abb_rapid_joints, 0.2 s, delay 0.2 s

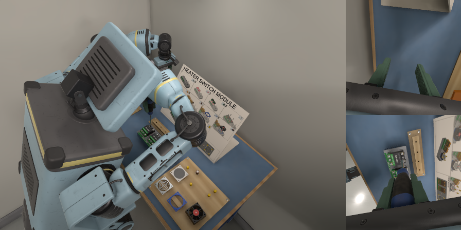R joints 134 1 -85 95 -72 97 -3, 377 69 209, 2 -6 -100, 99 15 1, 29. L joints 124 43 -95 75 96 -92 122, 600 317 126, 1 0 -100, -100 0 -1, 51. Torso joints 415. Base. Camera 79 -553 973, 36 53 -76, 85 -53 4
T_ROB_R: MoveAbsJ [133.7,0.6,-84.5,95.2,-72.3,97.3,-2.7], vmax, fine, tool0;
T_ROB_R: g_MoveTo 28.8;
T_ROB_L: MoveAbsJ [124.5,42.7,-95.3,75.0,96.0,-91.8,121.9], vmax, fine, tool0;
T_ROB_L: g_MoveTo 50.5;
Set_torso [415.3];
Set_base [0.0,0.0,0.0];

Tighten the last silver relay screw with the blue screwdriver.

T_ROB_R: MoveAbsJ [130.3,1.3,-80.6,97.7,-78.0,99.5,-55.6], vmax, fine, tool0;
T_ROB_R: g_MoveTo 0.0;
Set_base [0.1,-0.1,0.0];
